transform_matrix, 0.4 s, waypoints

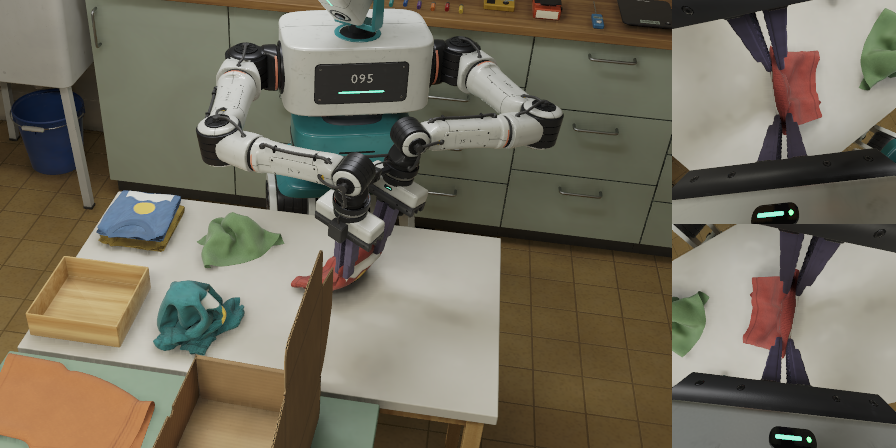R 500 -82 91, -19 0 -98, 72 68 -14, 8. L 430 -8 91, -1 -19 -98, -73 -67 14, 8. Base. Camera 1820 -330 1184, -79 14 -59, 14 99 3
right matrix: -0.669 0.718 -0.191 0.500 0.731 0.683 0.005 -0.082 0.134 -0.136 -0.982 0.091; gripper: 0.008
left matrix: 0.682 -0.731 -0.006 0.430 -0.718 -0.668 -0.195 -0.008 0.138 0.137 -0.981 0.091; gripper: 0.008
base: 0.000 0.000 0.000

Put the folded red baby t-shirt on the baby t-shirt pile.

right matrix: -0.655 0.752 -0.080 0.517 0.744 0.660 0.106 -0.085 0.132 0.010 -0.991 0.199; gripper: 0.006
left matrix: 0.653 -0.750 0.101 0.447 -0.744 -0.661 -0.096 -0.009 0.138 -0.013 -0.990 0.198; gripper: 0.005
